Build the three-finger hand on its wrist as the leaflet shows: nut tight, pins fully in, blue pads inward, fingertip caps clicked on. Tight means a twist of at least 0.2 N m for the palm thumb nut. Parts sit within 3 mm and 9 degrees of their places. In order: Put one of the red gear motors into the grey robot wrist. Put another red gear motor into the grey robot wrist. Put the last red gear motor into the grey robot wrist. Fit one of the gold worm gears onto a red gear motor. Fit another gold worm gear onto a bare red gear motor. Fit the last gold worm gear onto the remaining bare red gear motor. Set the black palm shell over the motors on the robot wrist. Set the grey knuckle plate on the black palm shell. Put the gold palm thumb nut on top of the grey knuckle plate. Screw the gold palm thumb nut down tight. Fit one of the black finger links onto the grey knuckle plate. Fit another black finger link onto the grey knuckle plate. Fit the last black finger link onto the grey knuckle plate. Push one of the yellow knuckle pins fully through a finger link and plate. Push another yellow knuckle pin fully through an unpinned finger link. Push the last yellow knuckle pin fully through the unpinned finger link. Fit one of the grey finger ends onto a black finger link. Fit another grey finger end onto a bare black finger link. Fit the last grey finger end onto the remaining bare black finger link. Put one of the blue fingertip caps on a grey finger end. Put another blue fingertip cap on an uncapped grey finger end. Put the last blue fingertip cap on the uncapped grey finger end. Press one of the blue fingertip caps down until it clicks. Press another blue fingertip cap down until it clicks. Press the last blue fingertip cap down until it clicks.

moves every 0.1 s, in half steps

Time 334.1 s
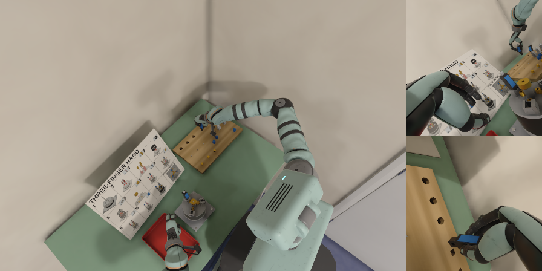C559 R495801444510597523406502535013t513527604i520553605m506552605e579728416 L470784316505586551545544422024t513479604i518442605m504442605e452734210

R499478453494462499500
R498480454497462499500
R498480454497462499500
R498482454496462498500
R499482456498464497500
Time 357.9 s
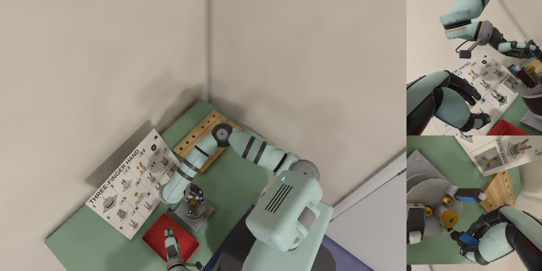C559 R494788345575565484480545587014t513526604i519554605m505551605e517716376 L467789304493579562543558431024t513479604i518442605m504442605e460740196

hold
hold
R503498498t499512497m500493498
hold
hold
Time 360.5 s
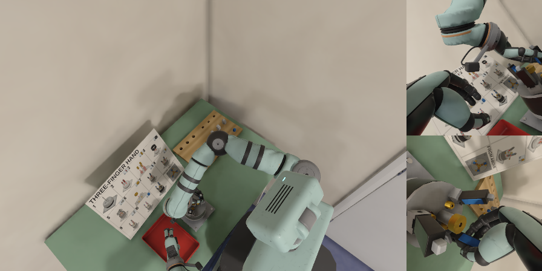C559 R494792344570571503472523593014t512525604i520553605m505551605e513714367 L467789304493578562543558431024t513479604i518442605m504442605e461740196

R501500497503498508500
R507500500496500517500
R514500503493500526500e516486533
R517502504491500524500e515482528
R514504503493500519500
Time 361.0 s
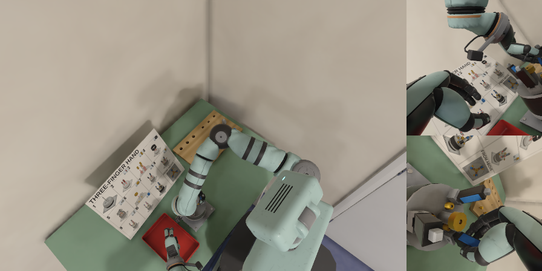C559 R496794344556583501467522592014t513525604i520553605m505551605e515711372 L467789304493579562543558431024t513479604i518442605m504442605e460740196

R508502502
hold
hold
R503500501
R506504501
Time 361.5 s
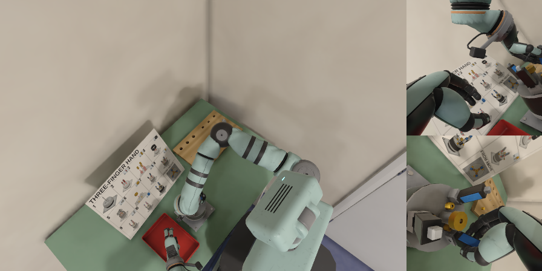C559 R496794344554584500467522592014t513525604i520553605m505551605e516711374 L467789304493579562543558431024t513479604i518442605m504442605e461740196

R506504501
R503502501t502509498i499496499m500495498
R503500501t501503499i500499499m500498499
Rt500499500i500501500m500501500
Rt500499500i500501500m500501500
Rt500499500i500502500m500502500
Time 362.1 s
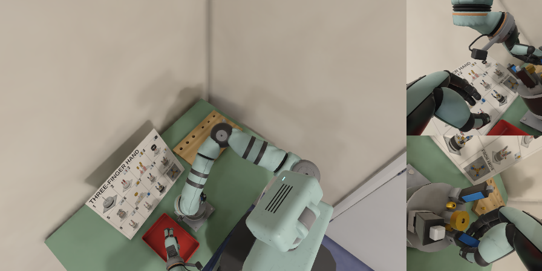C559 R496795344555584500467522592017t513524604i520554605m506553606e516712374 L467789304493578562543558431024t513479604i518442605m504442605e460740196

Rt500498500i500503500m500502500
Rt500497500i500503500m500503500
Rt500498500m500504500
Rm500504499
hold
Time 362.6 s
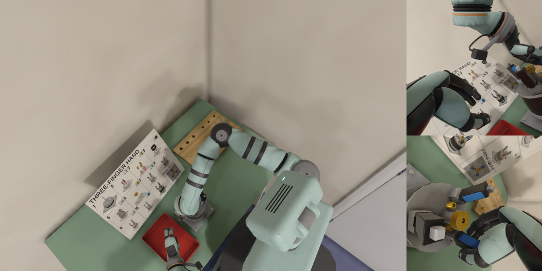C559 R496795344555584500467522592024t513521604i520558605m506557605e516712374 L467789304493578562543558431024t513479604i518442605m504442605e460740196

Rm500501500
Rt500499500
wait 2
R503486501
R503470501
R503452501
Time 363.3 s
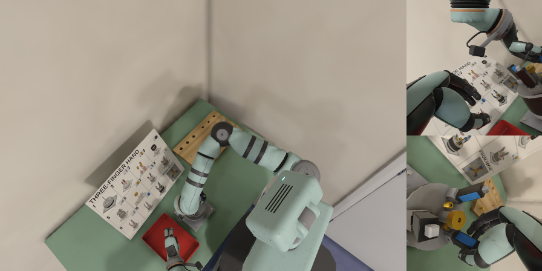C559 R496792344554584500467522592025t513520604i520558605m506558605e517709374 L467789304493579562543558431024t513479604i518442605m504442605e460740196

R503442501
R504462500
R503486501
hold
hold
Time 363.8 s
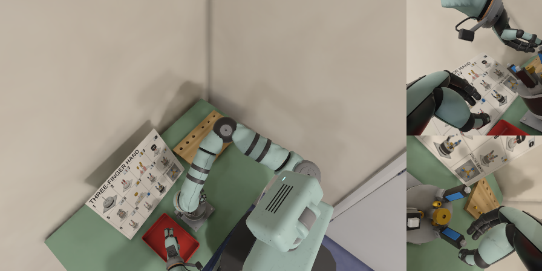C559 R496785344554584500467522592025t513520604i520558605m506558605e518703373 L467789304493579562543558431024t513479604i518442605m504442605e460740196

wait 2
Ri500501501
Rt500497501i500505502m499497498
Rt500487502i498515502m499486488
Rt500477501i497523500m499480474
Rt500474498i496524497m500483467
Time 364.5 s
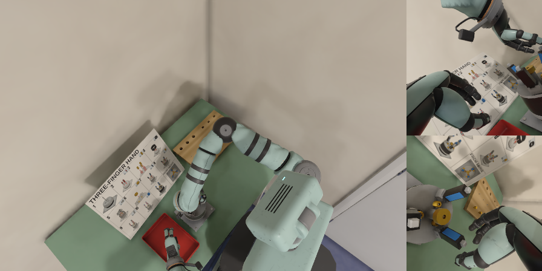C559 R496785344555584500467522592038t512508606i518573607m504544592e518703373 L467789304493579562543558431024t513479604i518442605m504442605e460740196

Rt500481497i495516496m501494474
Rm501500485
Ri497503499m500500492
Rm500499496
hold
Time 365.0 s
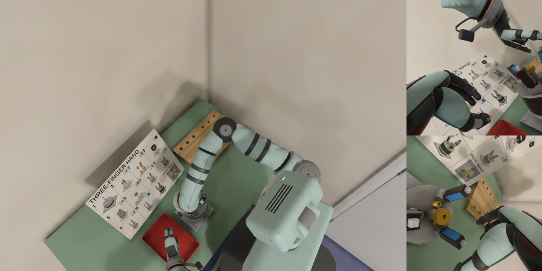C559 R496785344555584500467522592061t512490603i513590603m505537563e518703373 L467789304493579562543558431024t513479604i518442605m504442605e460740196

hold
Rt500507501i500497501 L500494507
Rt500513502i500492502 L497492514499502498500
Rt500515501i500489502 L491490524499506494500
R503496501t500512500i500487501 L485486533496508490500
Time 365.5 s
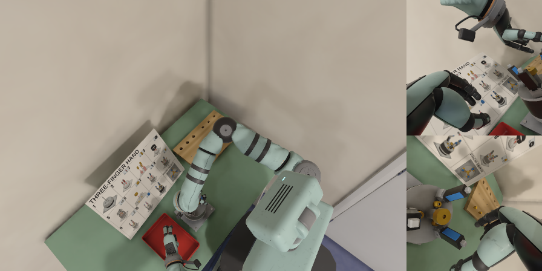C559 R496785344555584500467522592046t513501605i513582606m505537563e518703373 L466788307496579561543556430024t513479604i518442605m504442605e459739198

R502490503t500510500i500489500 L480482543493510485500
R503484508t500511500i500491500 L480480550492514484500
R507484522501496502500t500514500i500490500 L483480544493512488500
R508488540503492501500i500490500e517498527 L486482535495508492500
R510500557506488499500t500502500i500489500e519512538 L491488524497504495500
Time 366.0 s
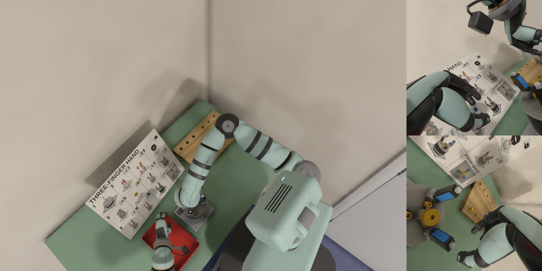C559 R496782349554584502464521591019t513519605i513565606m505537563e521701377 L461784319512582556542547422024t513479604i518442605m504442605e452733209

R511512571509484499500t500503500i500493500e526522545 L497492514
R511520582510482501500t500502499i500496499 L500494507500500500500
R513530589512478500500t501508498i501493498m500500499
R513536589512476500500t500501500i500499500m500501500 L503498501500500500500
R513538589513474502500m500500501
